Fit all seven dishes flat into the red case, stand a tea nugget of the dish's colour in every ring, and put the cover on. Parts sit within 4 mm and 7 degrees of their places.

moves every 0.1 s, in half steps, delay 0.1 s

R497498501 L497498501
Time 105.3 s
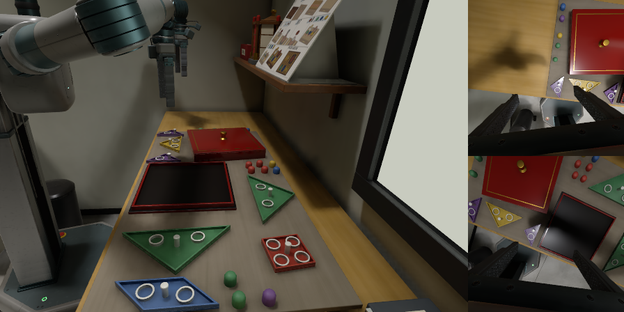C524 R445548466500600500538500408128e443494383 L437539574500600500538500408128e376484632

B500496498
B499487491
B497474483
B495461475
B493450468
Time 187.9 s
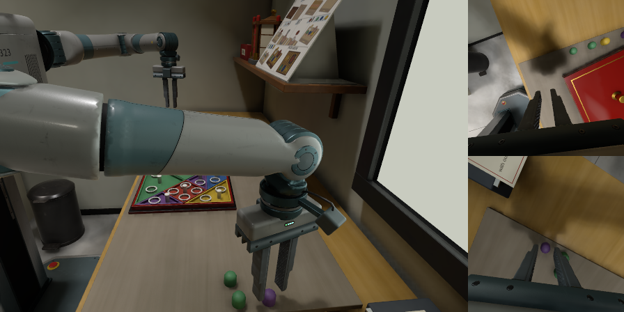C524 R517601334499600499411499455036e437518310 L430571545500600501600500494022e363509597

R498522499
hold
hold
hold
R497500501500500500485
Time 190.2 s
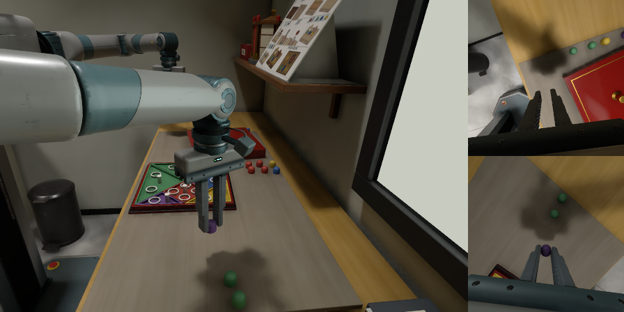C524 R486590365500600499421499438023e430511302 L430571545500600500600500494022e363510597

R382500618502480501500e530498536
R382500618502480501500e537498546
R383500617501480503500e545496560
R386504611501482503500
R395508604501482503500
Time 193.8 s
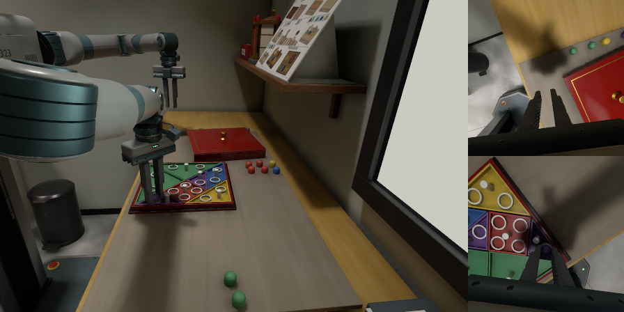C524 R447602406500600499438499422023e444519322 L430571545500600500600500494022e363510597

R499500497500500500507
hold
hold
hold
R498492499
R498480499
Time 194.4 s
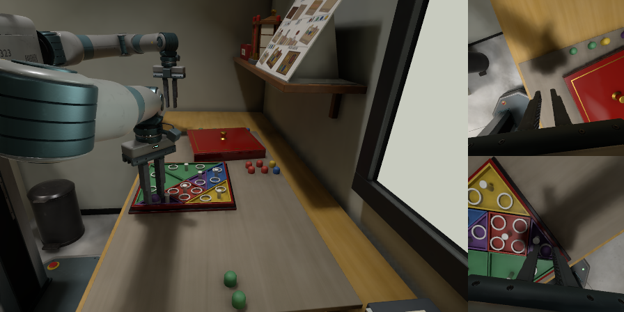C524 R447602405500600499438499422030e444519322 L430571545500600500600500494022e363510597

R503464492e499472497
R510448482
R525446462500498500505
R545460437
R566476410500498500500
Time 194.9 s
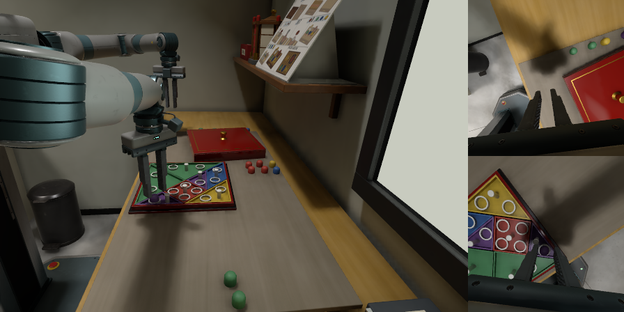C524 R449595402500600499438499421035e443514320 L430571545500600500600500494022e363510597

R582488388500496500500
R593494373
R598498366501496498500e445494433
R599498364501496498500
R599498364501496498500
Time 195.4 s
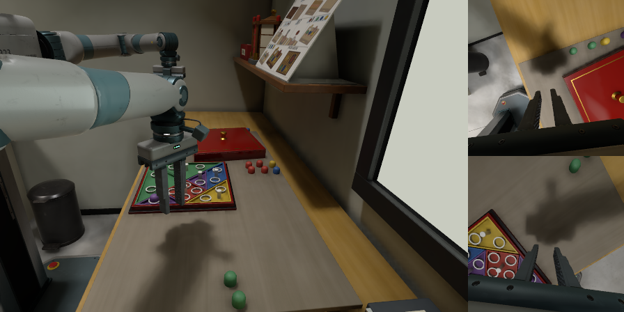C524 R466593380500600500440499420035e433513305 L430571545500600500600500494022e363510597

R599498364499496497500
R600500365498496499500
R600500365498496499500
R600500367498494499500
R594502371
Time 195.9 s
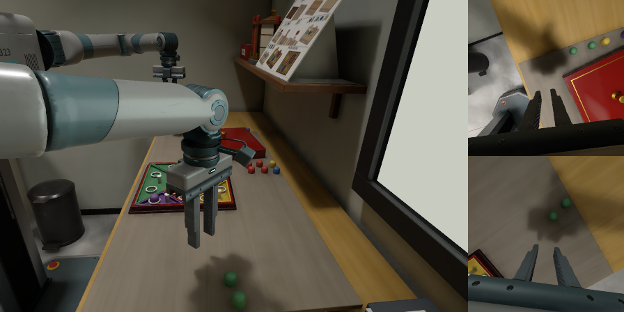C524 R487593354499600500443499418035e425513297 L430571545500600500600500494022e363509597

R586506381499496497500e508504507
R571512402e513504511
R554518427499498497500
R534516455
R518510477 L498498499
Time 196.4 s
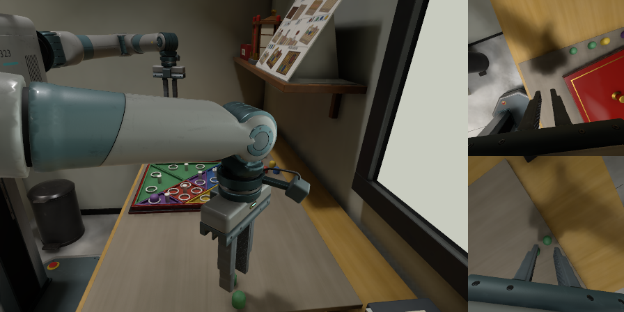C524 R502595334499600500444500417035e426514298 L430571545500600501600500494022e363510597

hold
hold
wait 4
R497498501
R497498503
hold
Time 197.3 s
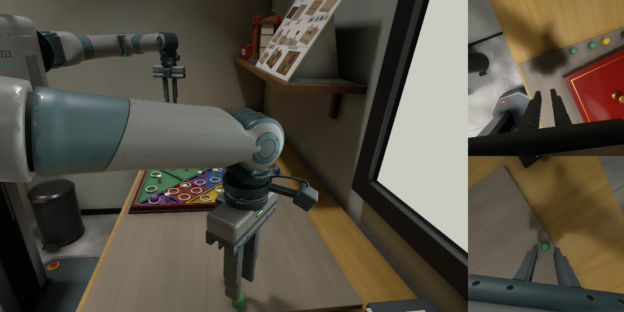C524 R504596332500600499445500417035e426514298 L430571545500600501600500494022e363510597

hold
hold
R499508502500498500500
R499520502
R499532502
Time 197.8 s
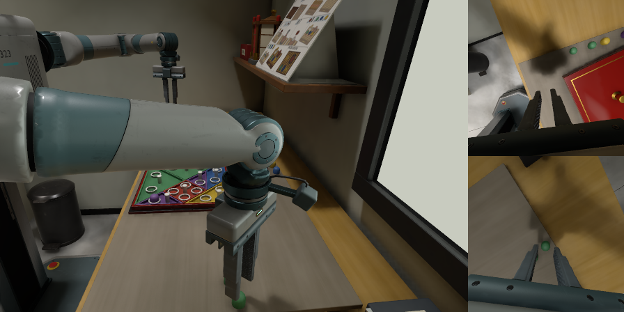C524 R504597332500600499445500416035e426514298 L430571545500600501600500494022e363510597

R497540501
R498538499
R496530499
R498520499
R498512499
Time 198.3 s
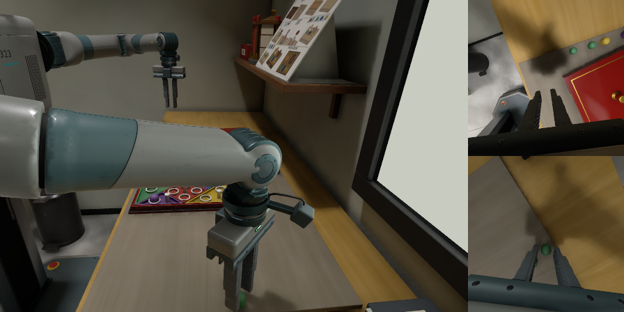C524 R504604332500600499445499416035e427518299 L430571545500600501600500494022e363510597

hold
hold
hold
R498498499502500501486
hold
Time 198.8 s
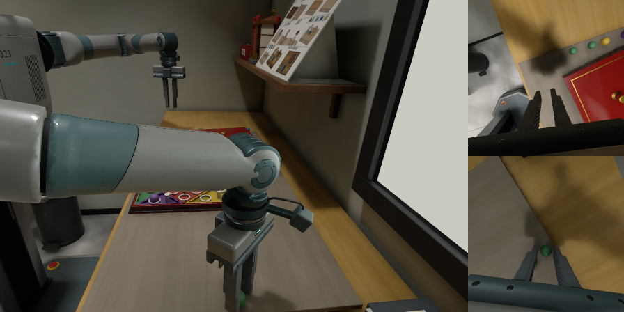C524 R504605332500600499445500416030e427518299 L430571545500600501600500494022e363510597

hold
hold
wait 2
R495482503
R490464509
R478438528
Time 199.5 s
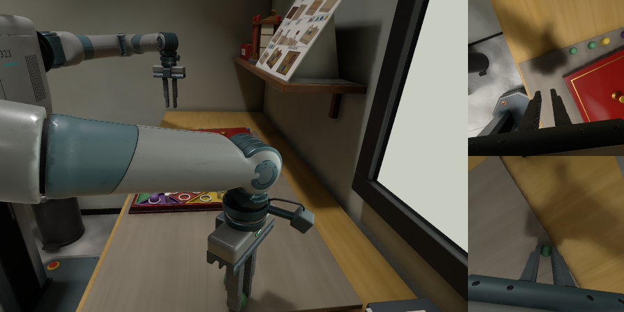C524 R504605332500600500445500416023e427518299 L430571545500600501600500494022e363510597

R464420551
R440412583
R420414610e494460494 Le505500497
R403436630e501464503
R396460640
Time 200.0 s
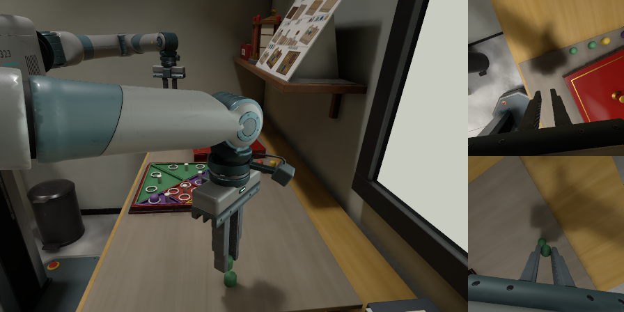C524 R496591344500600500445500416023e425512297 L430571545500600501600500494022e363510597

R390480644
R389492646
R389498648
R391500649
R390500651e562496574
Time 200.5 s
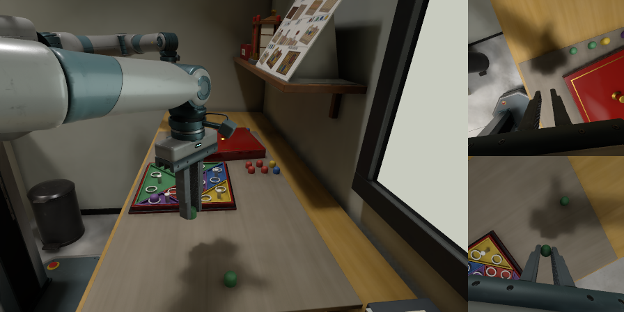C524 R475586372501600500445500416023e429509301 L430571545500600500600500494022e363510597

R388502650e567496584
R388510650e573502603
R389524646e574512614
R399546637
R408562621
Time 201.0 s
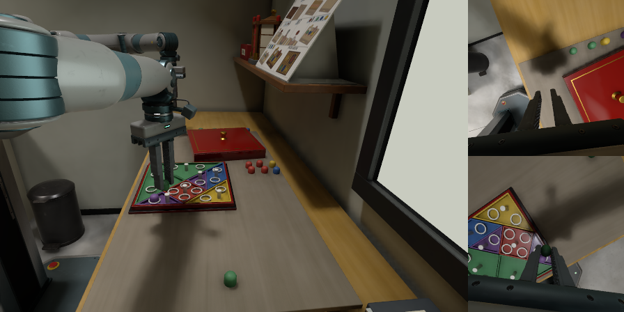C524 R454587401500600500445500416023e442509318 L430571545500600501600500494022e363509597

R429562592
R449550563
R469530536
hold
hold
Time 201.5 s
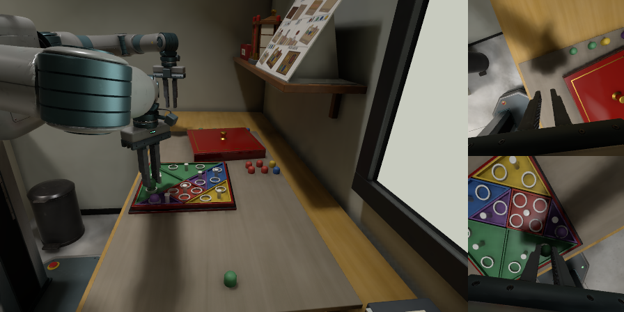C524 R441598419500600500445500416023e450516336 L430571545500600500600500494022e363510597

hold
hold
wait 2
R499500496
hold
hold
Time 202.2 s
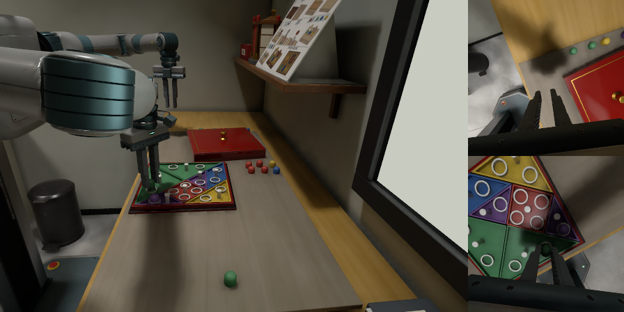C524 R440599420500600500445500416023e451517337 L430571545500600500600500494022e363510597

hold
R499498497
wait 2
R499500497
R498502499
R497504501
R497506501
R498506499
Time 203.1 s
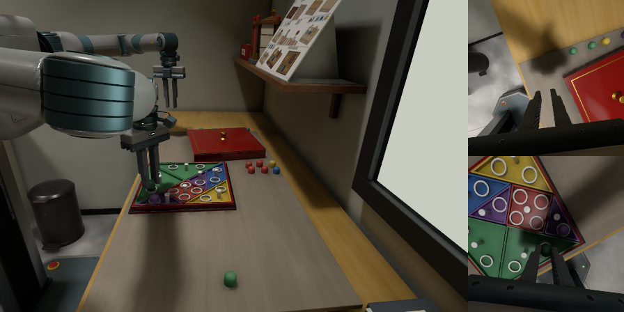C524 R440599420500600500445500416023e451517337 L430571545500600500600500494022e363510597

R499506497
R499506497
R499508497
R498510499
R498510499
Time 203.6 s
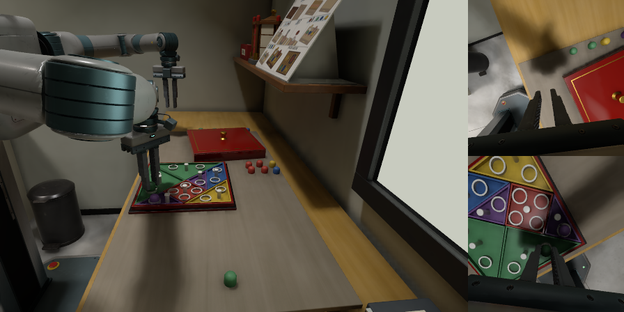C524 R440601420500600500445500416023e451518337 L430571545500600500600500494022e363510597

R498508499
hold
hold
hold
R499500497500500500507
hold
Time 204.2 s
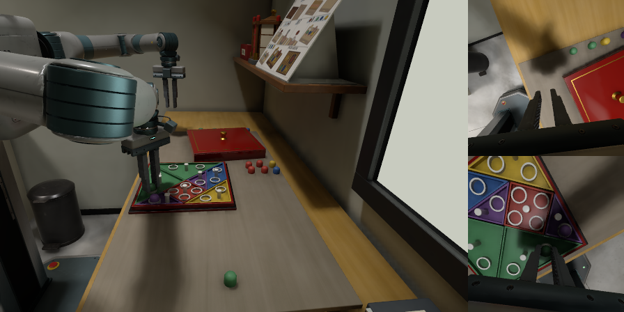C524 R440602420500600500445500416023e451519337 L430571545500600500600500494022e363510597

hold
hold
R499490497
R498478499
R503462492
R510448482
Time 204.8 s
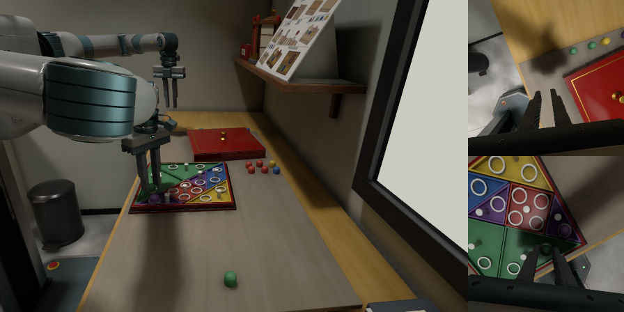C524 R440601420500600500445500416030e451519337 L430571545500600500600500494022e363510597

R526446460500500500505
R548458434e471466431
R568474405e457472409
R585488381
R597496368
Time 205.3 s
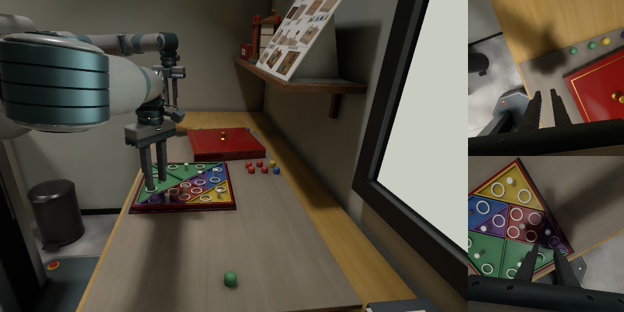C524 R449593409499600500445500416035e447512327 L430571545501600500600500494022e363509597

R602498361
R602500359
R603498357
R603498357e452498442
R603498357499502497500e459496452
